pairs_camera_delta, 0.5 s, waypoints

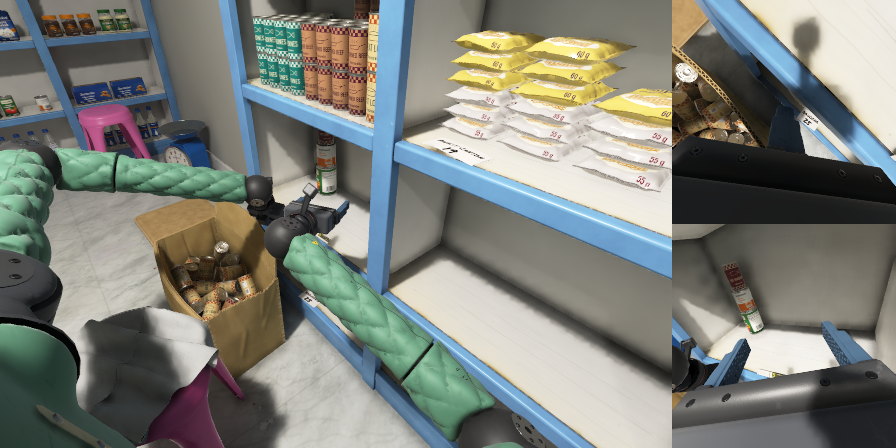R -24 -55 899, 38 -41 83, 93 20 -32, 94. L -204 1 1186, 9 46 89, 95 23 -21, 0. Camera 1080, -1 -83 -56

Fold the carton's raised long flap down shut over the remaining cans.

R: position x=+0 y=+0 z=+0 rotation rx=+0.1 ry=+0.0 rz=+0.0 | L: position x=-15 y=+38 z=+8 rotation rx=+0.1 ry=+0.1 rz=+0.0 grip=+1
